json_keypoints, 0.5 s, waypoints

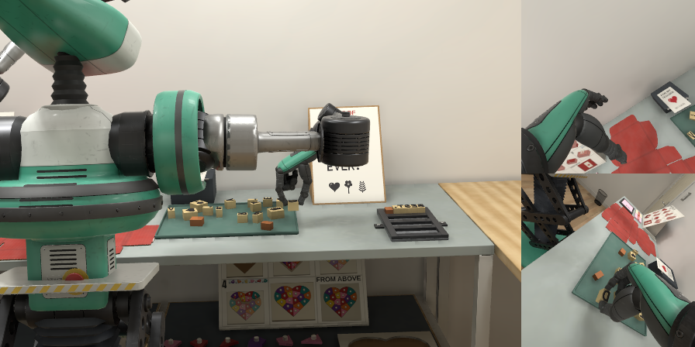R 427 -418 69, 0 0 -100, -1 100 0, 10, tips 15 29 124, 16 65 125, 6 44 70, -9 40 62, -21 40 56. L 588 51 401, 0 0 -100, -100 0 0, 96, tips 15 12 123, 21 -106 124, 4 -106 125, -13 -107 122, -28 -104 102. Base. Camera -1196 -367 551, 97 2 -25, 1 -100 -4
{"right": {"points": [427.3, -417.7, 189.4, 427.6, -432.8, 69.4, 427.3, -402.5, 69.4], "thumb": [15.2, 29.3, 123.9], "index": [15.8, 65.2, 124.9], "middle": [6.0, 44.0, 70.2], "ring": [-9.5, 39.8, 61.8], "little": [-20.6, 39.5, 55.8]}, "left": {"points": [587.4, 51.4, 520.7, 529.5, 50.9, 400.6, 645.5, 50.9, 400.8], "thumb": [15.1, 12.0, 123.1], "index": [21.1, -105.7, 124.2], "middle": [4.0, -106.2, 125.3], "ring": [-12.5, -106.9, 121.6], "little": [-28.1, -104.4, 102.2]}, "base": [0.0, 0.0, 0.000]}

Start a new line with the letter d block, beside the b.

{"right": {"points": [364.2, -509.7, 195.2, 366.7, -511.7, 74.8, 376.4, -494.2, 76.4], "thumb": [16.3, 39.7, 121.2], "index": [17.3, 54.5, 121.8], "middle": [6.0, 44.0, 64.7], "ring": [-9.9, 40.3, 57.5], "little": [-20.7, 40.0, 52.9]}, "left": {"points": [587.2, 50.9, 520.6, 529.1, 50.9, 400.6, 645.1, 50.9, 400.5]}, "base": [0.1, 0.0, 0.001]}
